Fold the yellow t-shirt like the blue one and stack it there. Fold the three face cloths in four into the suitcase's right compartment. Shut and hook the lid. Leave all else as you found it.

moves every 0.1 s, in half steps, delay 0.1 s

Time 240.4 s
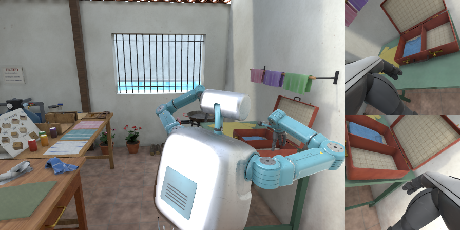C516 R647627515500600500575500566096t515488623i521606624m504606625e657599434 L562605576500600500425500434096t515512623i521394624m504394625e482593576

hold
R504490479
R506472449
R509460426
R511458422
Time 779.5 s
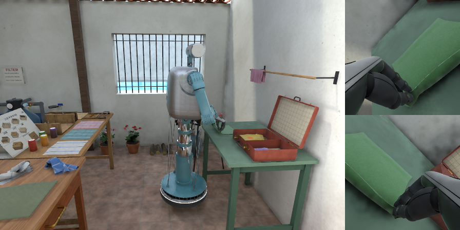C516 R605661684500600500600500510000t515540625i520552626m502549626e563613609 L601661735500600500400500490000t516464625i522449626m503452625e534607793

R523474503 L521474504500496500500
R529482505 L527484503
R531488502 L529488503
R531488504 L531488504
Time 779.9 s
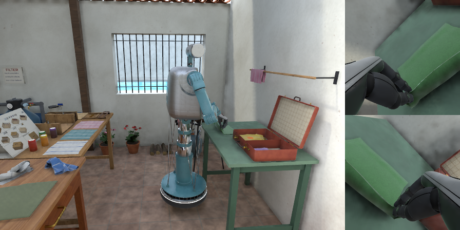C516 R611656684499600500599501512000t515540625i520552626m502549626e567612610 L605656735500600500401500488000t516464625i522449626m503452625e538607792

R531488504 L529488505
R531488504 L529490505
R531498502 L529496505
R532504502 L531504504
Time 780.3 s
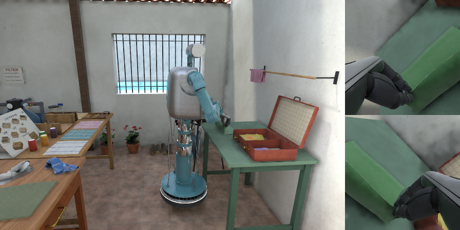C516 R617654685499600500599501512000t515540625i520552626m502549626e571611611 L612654736500600500401500488000t516464625i522449626m503452625e542607792

R533508504 L531508504
R533508506 L531508504
R531508504e517494506 L529508505
R533510504e517492506 L529510505
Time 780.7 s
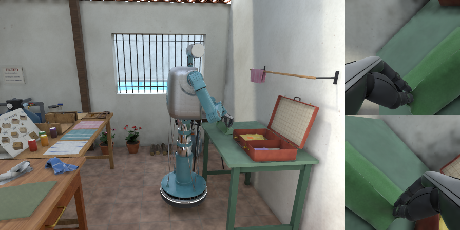C516 R624656686499600500599501512000t515540625i520552626m502549626e573610613 L618656737500600500401500488000t516464625i522449626m503452625e545607790

R533518504e513494508 L531518504
R533524504e509498511 L531524504
R533528504e510498513 L531528504
R533530504e510498513 L531528504
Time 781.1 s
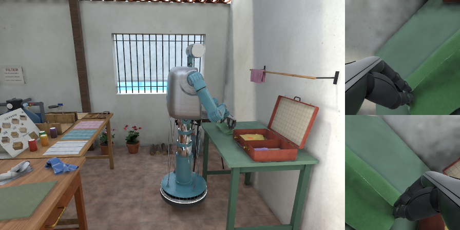C516 R631660686499600500599501512000t515540625i520552626m502549626e577609616 L625660737500600500401500488000t516464625i522449626m503452625e549608788

R527528503 L525530503
R520528502 L518530502
R516528502502500498500 L517526504
R516526502 L514524502
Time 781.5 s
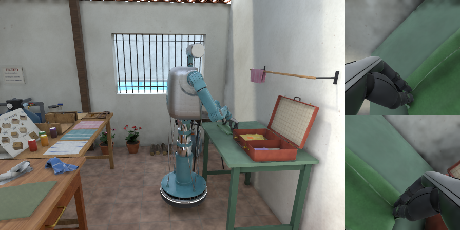C516 R636666687499600500599501512000t515540625i520552626m502549626e578609618 L630666738500600500401500488000t516464625i522449626m503452625e552609785

R510518501 L508518501
hold
hold
hold
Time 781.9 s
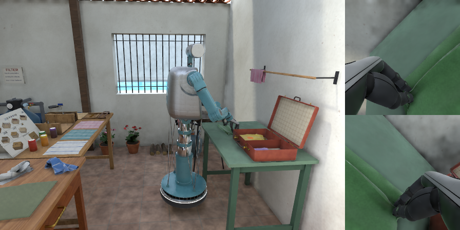C516 R638669687500600500599500512000t515540625i520552626m502548626e579609620 L631669738500600500401500488000t516464625i522449626m503452626e553609783

R502502498 L502502502i497520491
R504502500t502519492i500490495m502497497 L504502503t501481492i499510496m501501498
R506502499t500497498i501509500m502513500 L506502503t500501498i499492500m501490499
R508502501t500482500i501519500m501524501 L506502503t499515499i500478500m501478501
R508502501t499478500i500517500m501519500 L506502501t499518500i499478500m500476500e508494503
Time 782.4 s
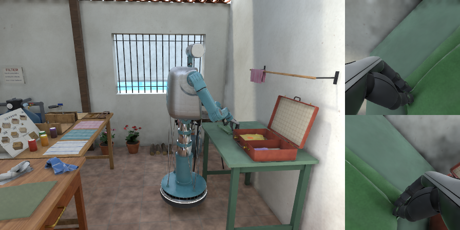C516 R638669687500600500599500512000t516540624i521555626m503552625e579609620 L632669738500600500401500488001t516464624i522448626m504449625e553609783

R506500501t499478499i500518498m501514499 L506500501t499519500i499483499
R506498501t500485498i500509498m501506499 L506500501t499513499m500493499
R506498501t500490499i500503500 L506500501t499509499i500498499m500499500
R506498501t500497500i500498501 L506500499t499505500
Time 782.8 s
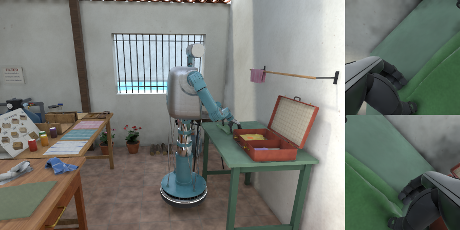C516 R640669687500600500599500512043t515516623i521576624m504574625e580609621 L634669739500600500401500488042t515483624i521426625m504425625e555608784

R506500501t500504501 L506500499
R506500501t500507501 L506498501t500500501
R506500499 L506498501t500498501
Lt500496500
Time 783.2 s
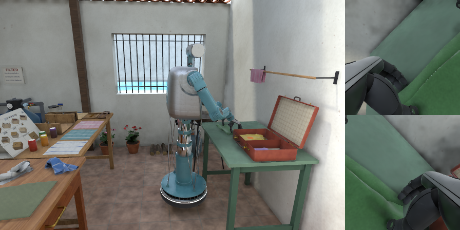C516 R641669688500600500599500512043t515516624i521574625m504574625e580608622 L635669739500600500401500488047t514488624i521426625m504426625e555608783

Lt500495500
Lt500495500
hold
Lt501497500
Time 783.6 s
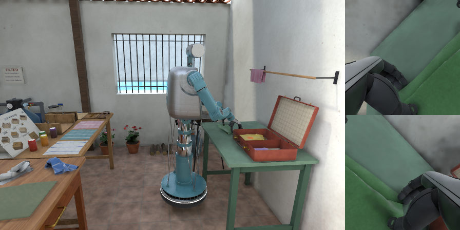C516 R642669687500600500599500512040t515519624i521574625m504574625e580608622 L635668739500600500401500488042t515483624i521426625m504426625e556608783

Lt501497500
R500492500 L502492500
R502478502 L502478500
R504466501 L502468502
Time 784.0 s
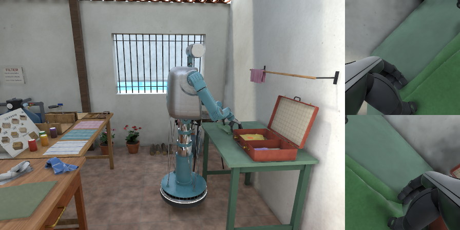C516 R642667688500600500599500512040t515519624i521574625m504574625e580608621 L635667739500600500401500488039t515480624i521426625m504426625e556608783

R502464500 L502464502t500501500
R496468499498492500500 L504468500500510500500
R486474500498480500500 L504476498498524500500
R478480501500472500500e510486467 L502480498500532500500
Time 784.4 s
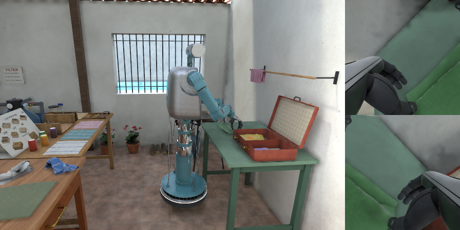C516 R641660687500600500599500516040t515519624i521574625m504574625e582607620 L636660739500600500400500493040t515480624i521426625m504426625e557606785

R476482501500468500500e509484463 L502480498500534500500
R478482501500468502500 L504480498500534500500
R478482501500468502500 L504482498500534500500
R478480499500468500500 L502482498500534500500
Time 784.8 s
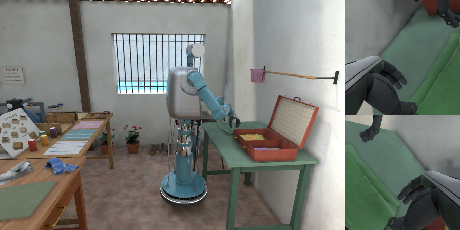C516 R637656688500600500592500538040t515519624i521574625m504574625e583604613 L637656738500600500402500518040t515480624i521426625m504426625e559601791

R476480499500468500500 L504480498498534500500
R476482501500470502500 L503480496498536500500
R478482501500470502500 L504482498500536500500
R478480501500468500500 L502482498500534500500
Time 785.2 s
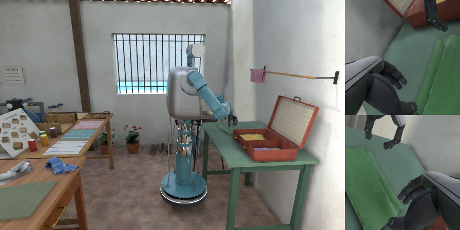C516 R632652688500600499581500558040t515519624i521574625m504574625e585601606 L637652737501600500409501542040t515480624i521426625m504426625e562596796

R478480499500468500500 L504480498500534500500
R484486500500476502500 L502484498500526500500
R492494499
L500500500
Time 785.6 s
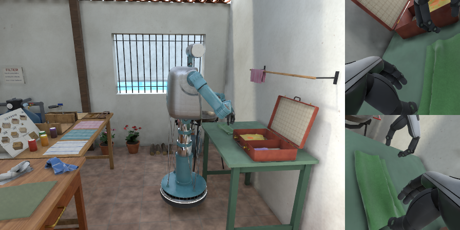C516 R628649688500600500568500573040t515519624i521574625m504574625e587597602 L638649737501600500420501560040t515480624i521426625m504426625e565591799

hold
Li500499500
R506506501500508500500t500504500i500495500m500496500 L498506500500492502500t500496500i500503500m500505500
R515514504500518500500 L492514501500480502500
R519520508500524500500t500504500m500496500 L488520501500470500500t500496500i500503500m500505500
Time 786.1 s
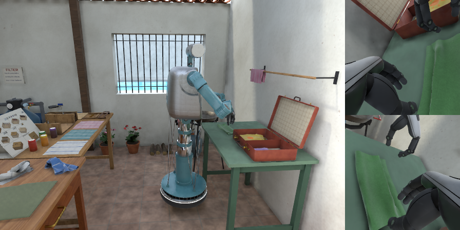C516 R628649688500600500570501572038t515520624i521573625m504574625e586597602 L638649737500600500419500559038t515480624i521426625m504427625e565591799

R519520508502526498500t500503500i500498500m500499500 L488522501500468500500t500496500i500503500m500504500
R519522506502526498500t501510498i500493498m500497499 L490522501500468500500i500503500
R519522506500526500500t500502500i500498500m500499500 L490522501500468500500t500497500i500503500e484524486
R519520508500526500500t500498500i500502500 L488522501500466500500i500503500
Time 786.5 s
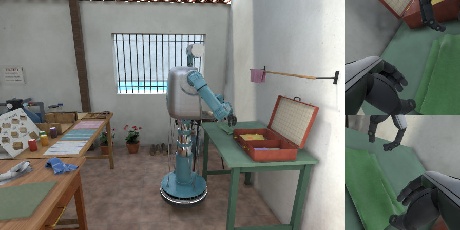C516 R632654689500600500582500558027t516526624i521567625m504570625e584601607 L635654737500600500408500539028t516475624i521430625m504433625e561596797

R521520505500526498500t499496501i500504501e497512529 L488522501500466500500t500498499i500501500m500501500
R519520506500526498500 L488520501500468500500t500491498i500504499m500504499
R519522506500526500500 L490520501502468500500t499500500i500499500m500500501
R515524504500526500500 L492522499502470500500t500496500i500503500m500501500
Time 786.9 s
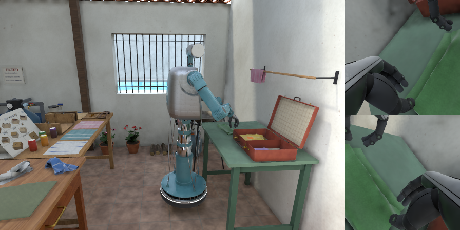C516 R636658690500600500591500541029t515524624i521569625m504569625e584604613 L633658738500600499401500516022t516471623i521433625m504435625e557601793

R512522503500526500500 L494524501500472500500t500504501i500499501m500498500
R508522501500524500500 L496524502500472500500t500503501i500500501m500499500
R506524501500524498500 L498524500500472500500
R504526501500518498500 L498526500500478500500
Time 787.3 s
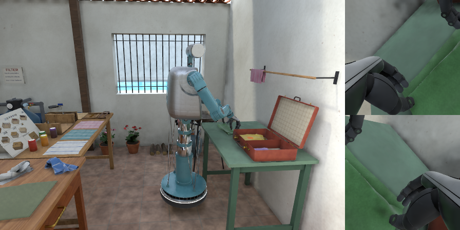C516 R639663691499600500597500523030t515524624i521569625m504569625e582607620 L632663738500600499400499494022t515471624i521433625m504434625e554606787

R502532500 L498532500
R500528500 L500528500
hold
hold
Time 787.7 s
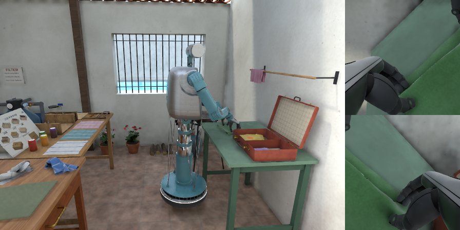C516 R640669691500600500599500515030t515524624i521569625m504569625e580609623 L631669738499600499401499484024t515473625i521433626m504434625e553609783

Rt500501500i500499500 Lt500499500i500502500m500501500
R498500500t500506500i500495500m500496500 L498502498t500494500i500506500m500505500
R494500499 L496502499i500506500m500505500
R494500499t500505500i500495500m500496500 L494500499t500495500i500506500m500505500
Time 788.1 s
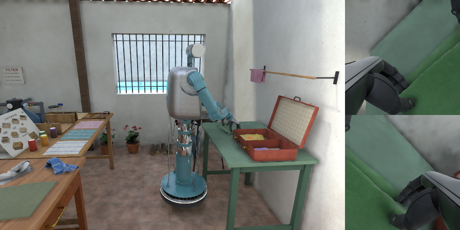C516 R639669691500600500599500516027t515526624i521567625m504568625e579609623 L631669738499600499401499485021t515471625i521436626m504435625e553609783

R494502499t500505500i500495500m500496500 L496500500t500495500i500506500m500505500
R494502499t500504500i500495500m500496500 L496500500t500495500i500506500m500505500
R492500499t500505500i500494500m500495500 L496502500t500494500i500507500m500506500
R492500499t500505499i500493499m500495500 L494502499t500494499i500508499m500506499
